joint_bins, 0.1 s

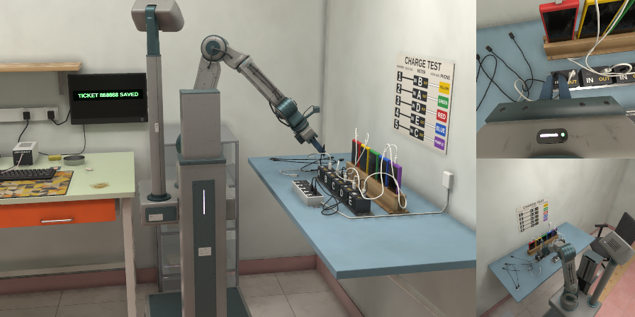R joints 61 10 -49 129 75 19 -83, -41 -484 122, 1 -65 -76, -100 3 -3, 11. Torso joints 410. Base. Camera -2159 248 670, 95 -18 -25, -19 -98 0

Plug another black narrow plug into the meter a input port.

131 132 130 127 138 130 118 1 128 128 128 128
